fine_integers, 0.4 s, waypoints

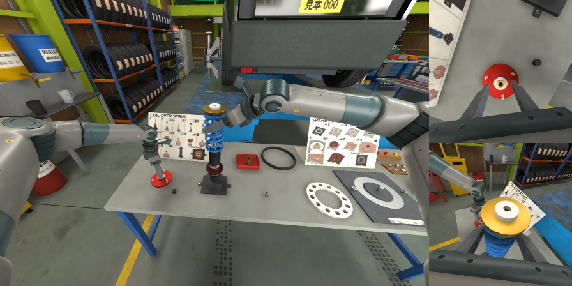R 652 5 376, 46 64 -62, 81 -59 0, 80. L 693 306 57, 0 0 -100, -90 -44 0, 62. Base. Head 0 36. Camera 145 1 662, 81 0 -59, 0 -100 0
65226,456,37607,-22390,-11464,-10963,8048,69343,30644,5687,26614,-16638,-25,6164,0,0,0,4,6266

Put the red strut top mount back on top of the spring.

65039,273,33550,-22328,-11393,-10980,6635,69241,30604,2322,26626,-16648,-27,6164,-1,-9,1,1,6267
